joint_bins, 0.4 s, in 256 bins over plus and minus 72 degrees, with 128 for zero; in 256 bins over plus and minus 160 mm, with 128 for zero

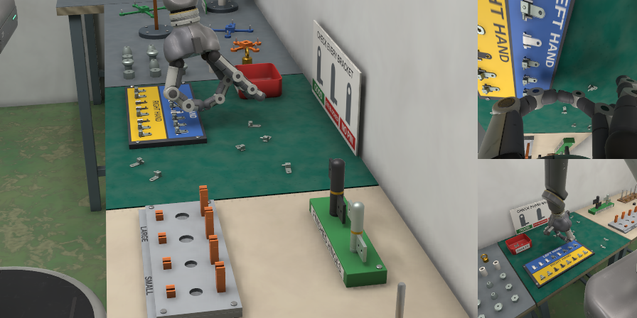R joints -17 37 -16 121 -17 17 -2, 555 -38 825, 17 -21 -96, 96 26 11, 0, tips 0 -11 158, 30 111 167, 0 9 160, -30 114 166. Torso joints 758. Camera 521 -1571 1446, 6 90 -43, 100 -8 -2

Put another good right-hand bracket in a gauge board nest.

156 130 147 115 138 136 74 13 128 123 129 128 139 120 128 134 129 128 134 122 128
